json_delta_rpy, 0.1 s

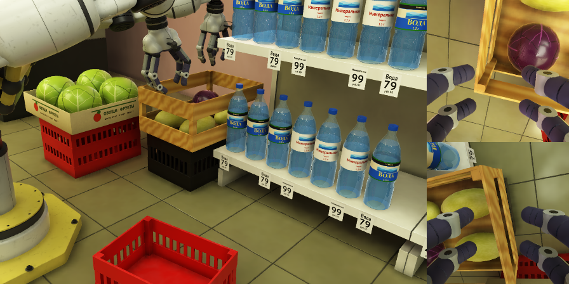R 691 259 512, 20 5 -98, -91 -37 -21, 70, tips 29 -48 235, 29 48 234, -29 48 234, -29 -48 234. L 985 664 527, 4 14 -99, -72 -68 -13, 70, tips 29 48 235, 29 -48 235, -29 -48 235, -29 48 234. Camera 419 -1418 991, 25 88 -40, 97 -26 3

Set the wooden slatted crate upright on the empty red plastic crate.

{"right": {"position": {"x": 0.8, "y": 7.7, "z": -1.6}, "rotation": {"roll": -0.3, "pitch": -0.3, "yaw": 2.9}}, "left": {"position": {"x": 15.6, "y": -4.5, "z": -4.2}, "rotation": {"roll": 2.2, "pitch": 0.2, "yaw": -2.6}, "grip": 0.35}}
